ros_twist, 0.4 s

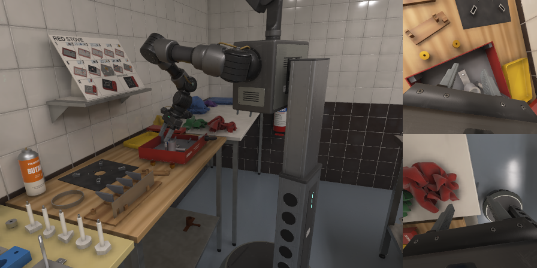R 404 -381 132, 16 -6 -98, -93 -34 -13, 76. L 485 258 125, 34 36 -87, 93 -28 24, 51. Camera -445 1059 513, 62 -73 -30, -77 -64 -2

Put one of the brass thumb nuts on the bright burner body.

right_twist: {linear: {x: 0.000, y: 0.001, z: 0.000}, angular: {x: 0.00, y: 0.00, z: 0.00}}
right_gripper: {position: 0.076}
left_twist: {linear: {x: -0.011, y: 0.154, z: -0.097}, angular: {x: -0.70, y: 0.26, z: 0.86}}
left_gripper: {position: 0.051}
